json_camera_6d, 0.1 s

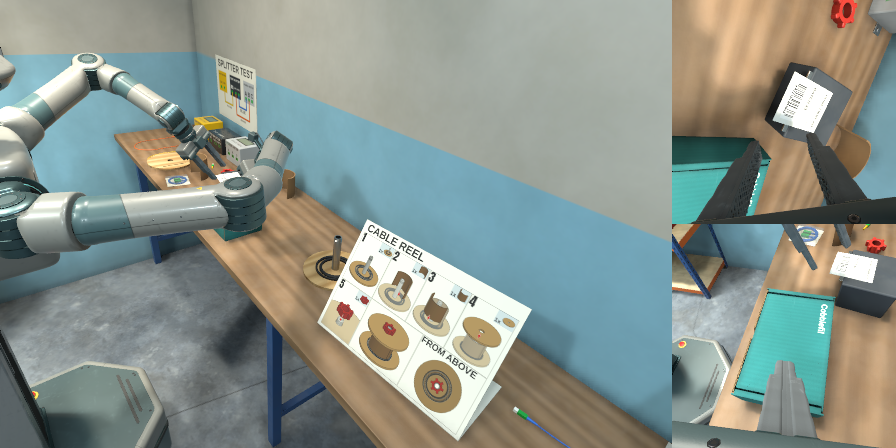R -314 -105 1314, -57 46 68, 69 -19 70, 0. L -449 -204 1496, 39 59 70, 37 -80 47, 55. Base. Camera 755, 8 -86 -51
{"right": {"position": [-0.314, -0.105, 1.314], "rotation": [-0.451, -0.868, 0.209, 0.689, -0.189, 0.700], "gripper": 0.000}, "left": {"position": [-0.449, -0.204, 1.496], "rotation": [-0.843, -0.076, 0.532, 0.370, -0.800, 0.472], "gripper": 0.055}, "base": [0.000, 0.000, 0.000]}

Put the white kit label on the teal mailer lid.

{"right": {"position": [-0.314, -0.105, 1.314], "rotation": [-0.451, -0.868, 0.209, 0.689, -0.189, 0.700], "gripper": 0.000}, "left": {"position": [-0.464, -0.208, 1.506], "rotation": [-0.748, -0.193, 0.635, 0.459, -0.842, 0.285], "gripper": 0.055}, "base": [0.000, 0.000, 0.000]}
